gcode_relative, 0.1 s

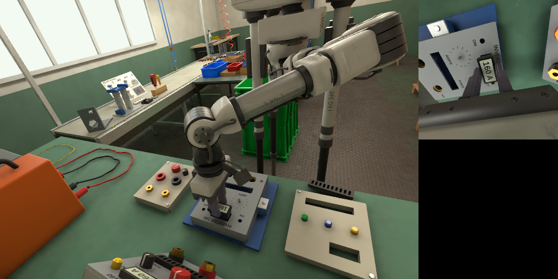R 754 -47 75, 0 0 -100, 100 4 0, 29. Camera 1027 161 468, -70 -51 -50, -49 85 -17

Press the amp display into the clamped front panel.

G91 G1 X-0.7 Y0.2 Z-2.6 A0.0 B0.0 C0.0 S0.1
